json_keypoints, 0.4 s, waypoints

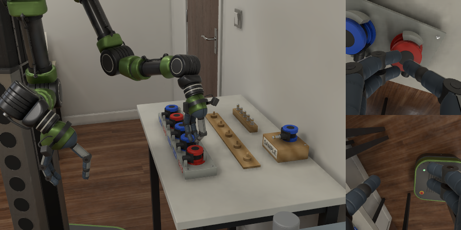R 250 -452 972, 14 1 -99, -99 -9 -14, 62, tips 0 -40 146, 12 39 147, -12 39 146. L 555 -159 947, -2 3 -100, 56 -83 -3, 2, tips 0 8 142, 12 -11 144, -12 -11 144. Base. Camera 649 -1299 1510, -13 91 -39, 99 13 -3
{"right": {"points": [233.5, -453.3, 1090.8, 290.1, -448.3, 977.5, 209.6, -455.5, 966.4], "thumb": [0.0, -39.8, 145.7], "index": [11.5, 38.8, 147.1], "middle": [-11.5, 38.9, 146.4]}, "left": {"points": [556.4, -161.5, 1067.0, 560.6, -167.6, 946.8, 548.5, -149.5, 947.4], "thumb": [0.0, 8.1, 141.7], "index": [11.5, -11.0, 144.2], "middle": [-11.5, -10.6, 144.2]}, "base": [0.0, 0.0, 0.000]}

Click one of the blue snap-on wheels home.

{"right": {"points": [231.2, -452.4, 1091.9, 288.5, -447.2, 978.8, 207.2, -454.3, 967.3], "thumb": [0.0, -40.1, 145.7], "index": [11.5, 39.9, 147.1], "middle": [-11.5, 39.2, 146.5]}, "left": {"points": [528.2, -88.2, 1075.6, 537.0, -100.8, 955.1, 515.6, -69.6, 956.2], "thumb": [0.0, 18.2, 145.7], "index": [11.5, -17.0, 146.5], "middle": [-11.5, -16.6, 146.3]}, "base": [0.4, -0.3, 0.000]}
